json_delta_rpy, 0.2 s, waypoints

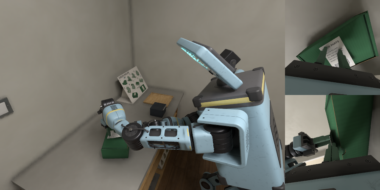R 587 211 95, 79 58 -18, -14 -11 -98, 0. L 652 263 97, 0 0 -100, -15 -99 0, 34. Base. Camera 10 773 754, 54 -72 -44, -80 -59 -2

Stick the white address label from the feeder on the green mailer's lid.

{"right": {"position": {"x": -0.1, "y": 0.2, "z": -0.6}, "rotation": {"roll": 0.0, "pitch": 0.1, "yaw": 0.0}}, "left": {"position": {"x": 0.3, "y": -0.3, "z": -11.0}, "rotation": {"roll": 0.0, "pitch": -0.2, "yaw": 0.0}}, "base": {"forward": 0.1, "left": -0.1, "turn_left": 0.0}}
